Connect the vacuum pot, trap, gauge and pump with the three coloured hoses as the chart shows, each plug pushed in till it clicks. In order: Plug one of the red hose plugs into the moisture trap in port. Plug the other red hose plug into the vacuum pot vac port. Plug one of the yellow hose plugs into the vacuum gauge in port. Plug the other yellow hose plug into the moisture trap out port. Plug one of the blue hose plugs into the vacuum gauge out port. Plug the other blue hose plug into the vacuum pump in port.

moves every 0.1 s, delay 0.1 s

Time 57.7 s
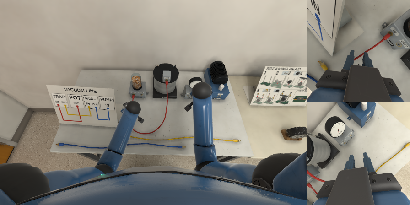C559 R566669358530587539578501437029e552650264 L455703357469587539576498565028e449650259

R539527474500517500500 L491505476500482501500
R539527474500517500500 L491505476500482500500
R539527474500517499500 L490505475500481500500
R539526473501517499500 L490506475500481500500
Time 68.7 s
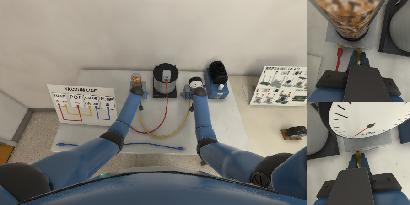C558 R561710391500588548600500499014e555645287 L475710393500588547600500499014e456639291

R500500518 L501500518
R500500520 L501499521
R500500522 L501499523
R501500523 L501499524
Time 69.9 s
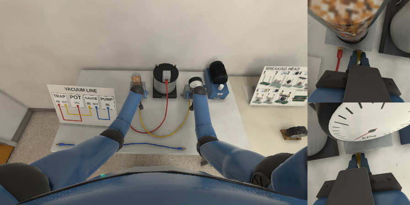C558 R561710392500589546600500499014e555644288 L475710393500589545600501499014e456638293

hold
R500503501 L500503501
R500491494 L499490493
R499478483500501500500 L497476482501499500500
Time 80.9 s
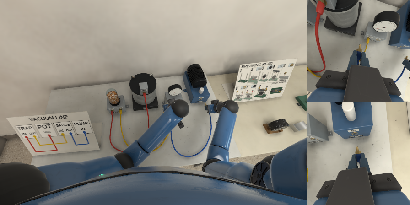C559 R586703364489588547598500522014e559650264 L519677349490587548598500522014e469645268

B514495485
B507497492
hold
L499498497
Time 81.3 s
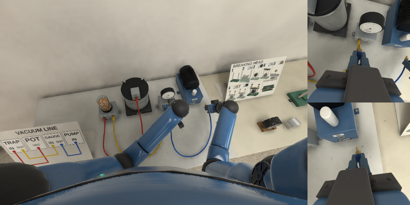C559 R586703363489588547598500522014e559650263 L519677349490587548598500522014e468645267

hold
hold
hold
R502502501 L501514501
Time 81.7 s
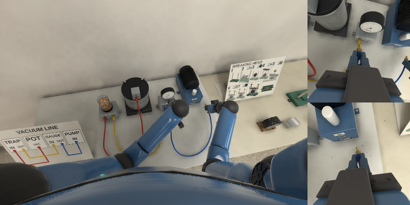C559 R587702364490587547598500522014e559650265 L519677350490587548598499522014e469645269

R503502500 L501527500
L501536499
L501540499
L501538499500501500500
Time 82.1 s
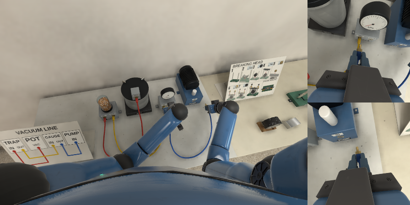C559 R587703364489588547598500522014e559650264 L520687350489587548598500522014e468645267

L501531499
R500500501 L501521499
L500513500
L500506500
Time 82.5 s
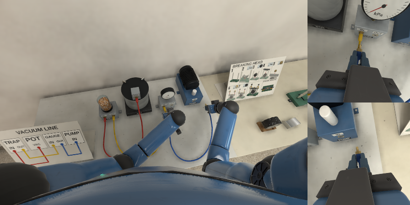C559 R587703364490588547598500522014e559650264 L520701350489587548598500521014e468645267

hold
hold
hold
hold
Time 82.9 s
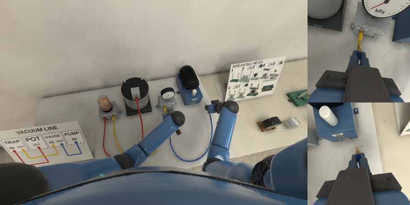C559 R587703364490588547598500522014e559650264 L520703350490587548598500521014e468645267

R490504501 L510500503
R480508503500501500500 L521502508499500500500
R475511504 L525506512
R475511505 L523510514
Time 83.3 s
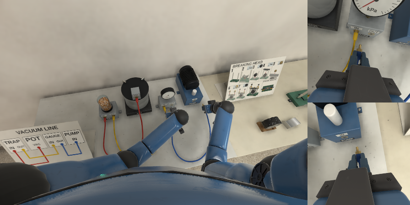C559 R581705365490588547598500521014e558650264 L526704352489587548598500521014e472643270

R476510509 L515513518
R479508512 L507514521
R486505514 L501509519
R493503513 L498503515
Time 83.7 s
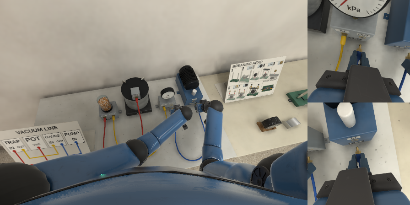C559 R572710369490588547598500521014e556650264 L532710360489587547598500521014e481636279

R498500510 L498501511
R499499506 L498500507
R499499504 L499499505
R499499505 L499499504
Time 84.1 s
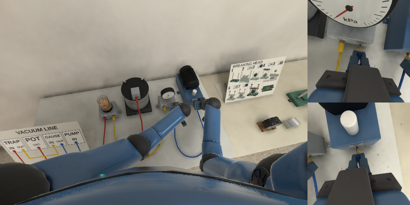C559 R571710373490588547598500521014e557649268 L531710365490587547598500521014e483633283

R499499506 L499499505
R498500505 L498500505
R499500504 L499500505
R499500504
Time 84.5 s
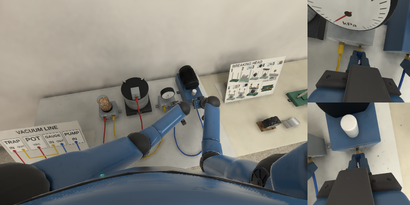C559 R570710376490588547598500521014e557649271 L530710367490588547598500521014e483632286

hold
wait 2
R499500506 L499500505
R498500508 L498500508
R498500509 L498500510
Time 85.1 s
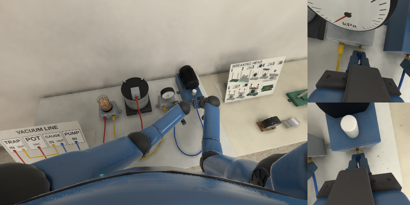C559 R570710376490588547598500521014e557648272 L530710367490588547598500521014e484632286

R498500509 L498500509
R497500511 L498501511
R497500513 L497501513
R497500515 L497501514
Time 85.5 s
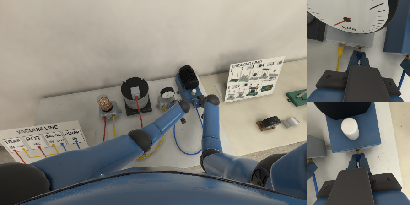C558 R570710378490588546598500521014e558648275 L530710370490588546598500521014e484631289

R497500516 L497501516
R496500518 L497501518
R496500517 L496501517
R496500519 L496500519
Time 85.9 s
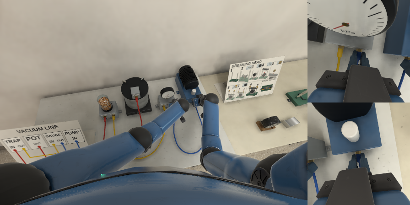C558 R569710380490589545598500521014e558647277 L529710371490588546598501521014e485629292

R496500521 L496500521
R496500523 L496500523
R498505507499500500500 L498505507499500500500 B500500500
hold
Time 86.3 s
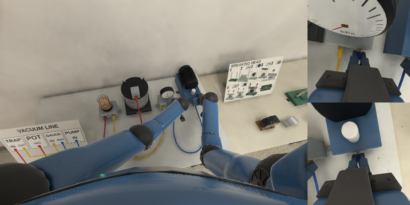C558 R569710382490589544598500521014e557647281 L529710373490589545598501521014e485627295

R498505507
hold
L498504508
hold
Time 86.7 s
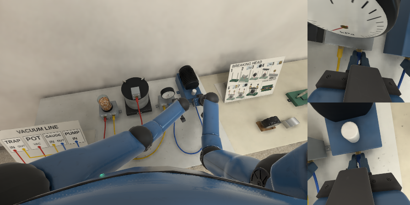C558 R570711380491590543598500521014e558647278 L530711371490589544598501521014e486628292

R498504508501500500514 L498504507500500500514
R498504506 L498504506
R499504504 L499504503
R499504503 L500504501
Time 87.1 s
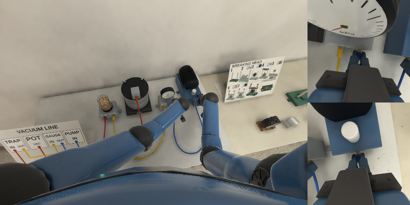C558 R570711379491589544598500521014e558647277 L530711371490589544598501521019e486628292

R499503501
R501490493 L501489493
R502477484 L501475484
R490471478500497502500 L491468480502499501500
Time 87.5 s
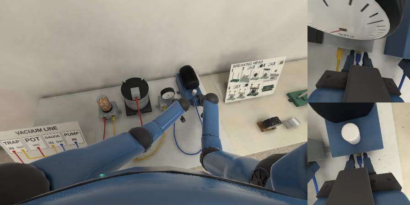C559 R569710377491589544598500521028e558648273 L530710368490589544598501521028e484630287

R474473476500493505500 L477465481503498503500
R462476478500491507503 L466466483503497504500
R456479479500490508500 L460467486504497504500
R453481479500489508500 L458468487504497505500
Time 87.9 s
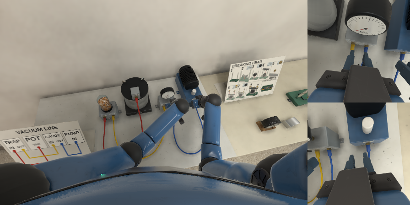C559 R560698368482588543596506529028e555650265 L522695361486587547597503523028e474640277

R453481478500489509505 L458467486504497505500
R454480478500489509500 L458467485504496505500
R453480477499489509500 L458467485504496505500
R453480477499489509500 L458467485504497505500
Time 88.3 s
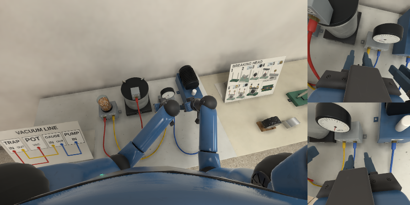C559 R540690358464585539588517544033e553651257 L504680355479583551596507528028e464647266

R453480478500489509500 L458467486504497505500
R453480478500489509500 L458467486504496505500
R454480477500489509503 L458467486504496505500
R454479477500489509500 L457468486504496505500
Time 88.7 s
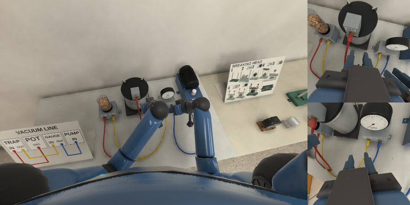C559 R522682350450580533579526555033e553651252 L488668349472579555594511532028e455649258

R454479477500489509505 L456470485503496504500
R453481478500489509500 L454478485501495502500
R452483479500489509500 L450489485500494500500
R450486483500489509500 L448501485497493498500
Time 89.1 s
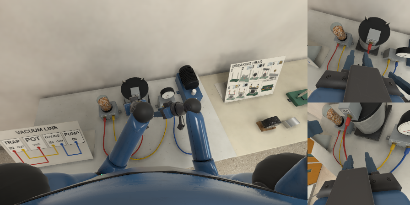C559 R499672338434572522563536568038e553651250 L466653342465575556591514538028e449651252

R448489487500489509500 L450511485495494495500
R447493489499489509500 L452517484492496492500
R446496491500489509500 L454518480490498490500
R447498493500489509500 L457517476490500490500
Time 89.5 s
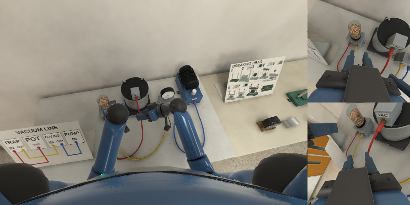C559 R477667332423563510546544577038e551651254 L445657334467582548589510545028e444651241

R447498493500489509500 L459515473490503490500
R447497493500489509500 L459510472491506491500
R447497493500490509500 L458505471494508493500
R447497494500490509500 L457501471497508496500
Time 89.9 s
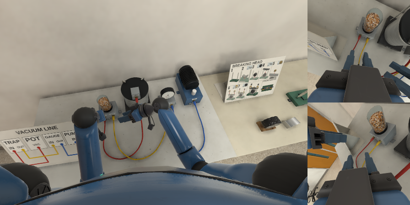C559 R454666328415553496526548583038e545650263 L426664323483592536592502539028e447650234

R448498493500489509500 L457498471498509497500
R448498493500489508500 L457499471499509498500
R448498493500490508500 L456503471500508499500
R451497494501491508500 L457508472500507499500
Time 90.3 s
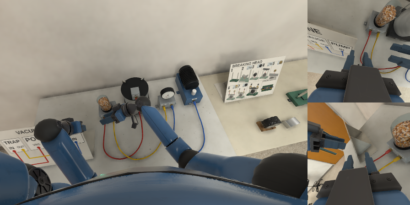C559 R431666325411541482506551586038e534646274 L407663310494593536596496526028e453650236

R455497494501491508500 L457513473500506500500
R463498495500493506500 L458518473500506500500
R473499497500495504500 L459522474501505500500
R484499498500497502500 L460525474500503501500
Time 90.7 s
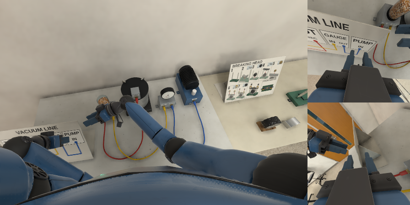C559 R411665322410532470489550586038e520638283 L389669297499593537599494516028e452651242

R494499499500499501500 L463527474497501501500
L469530474494498502500
L475533475492495503500
L482530479492494503500
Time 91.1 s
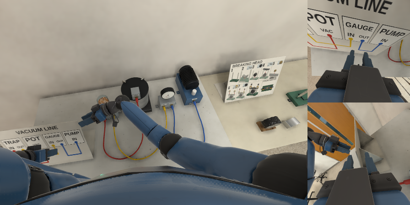C559 R407665322410530468486550586038e517636285 L373681286500594535599495514028e447651245

L488523485493494502500
L493514491495496502500
hold
L500501500499500500500
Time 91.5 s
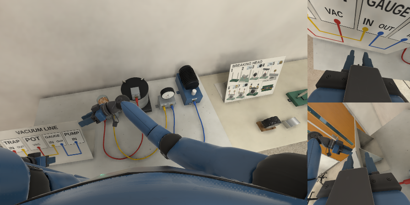C559 R407665322410530468486550586038e517636285 L367691279495596526598500522028e446651245

hold
R500500500500500500496
R495501496
R486502491500500500492
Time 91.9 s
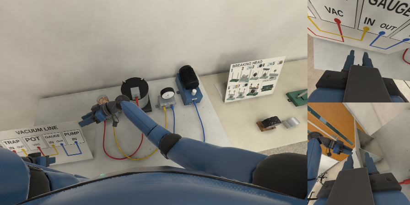C559 R407665322410530468486550586038e517636285 L367691279495597526598500522028e446651245

R480503489
R477505489
R481506491
R486504494
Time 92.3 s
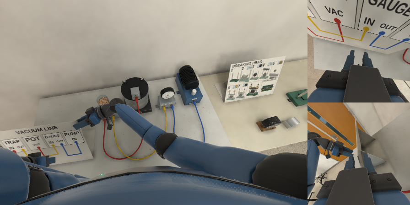C559 R399666317410530468486550586030e512633285 L367691279495597526598500522028e446651245

R492502497
hold
hold
R501500500500500500470
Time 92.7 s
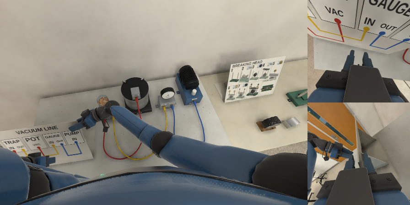C559 R395668316410530468486550586030e509631286 L367692279495597525598500522028e446651245

L500499499
hold
L500500500
hold
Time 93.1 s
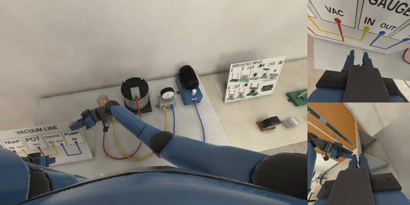C559 R395668316410530468486550586007e509631286 L367691279495597526598500522028e446651245

R500499500
hold
hold
R510500497500502500500
R522500493500504500500
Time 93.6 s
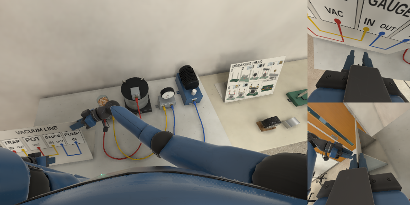C559 R396668315410530468486550586007e509631286 L367691279495597525598500522028e446651245

R532500489500506500500
R538500487500507500500
R540499487499508500500
R539499487499508501500
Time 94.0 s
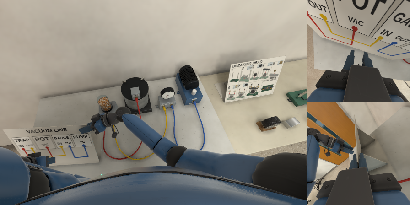C559 R410668311407530478495550587007e523642275 L367691279495597526598500522028e446651245

R539500487500508501500
R539500488500507500500
R539500491500506500500
R540500494500505500500
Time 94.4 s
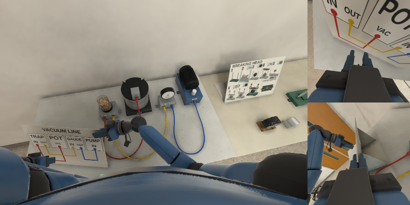C559 R428668306405530489506550587007e541650260 L367691279495597526598500522028e446651245

R542500498500504500500
R542500501
R541500505500501500500
R541500509
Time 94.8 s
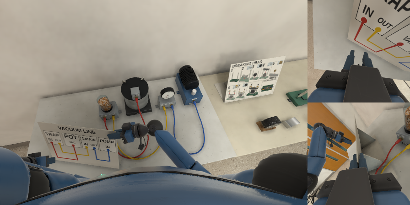C559 R446668306405530494510550586007e553651250 L367691279495597526598500522028e446651246

R541500510
R541500510
R540500511
R540500512
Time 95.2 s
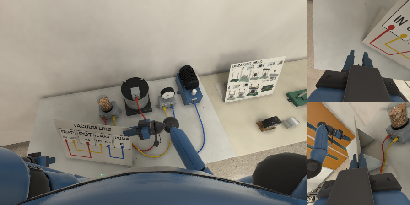C559 R465668310405530494510550586007e557651243 L367691279495597526598500522028e446651245

R538500512
R535500511500501501500
R527500508
R517500506
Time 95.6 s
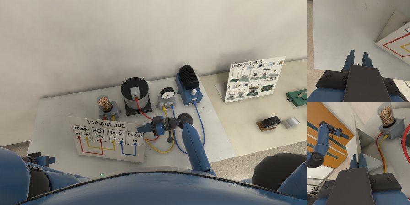C559 R481668314405530494510550586007e556650240 L367691279495597526598500522028e446651245

R508500503
R503500502
hold
hold
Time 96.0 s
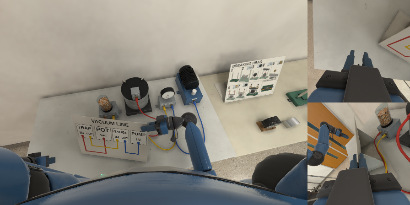C559 R484668315405530494510550586007e555650241 L367691279495597526598500522028e446651246

R501500501500501500510
R501500501500501500506
hold
hold
hold
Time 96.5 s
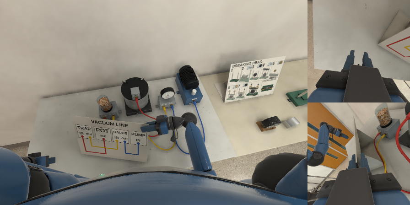C559 R484668315405530494511550586014e555650240 L367691279495597526598500522028e446651245

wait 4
R500500500
hold
R500500499
hold
R500499499
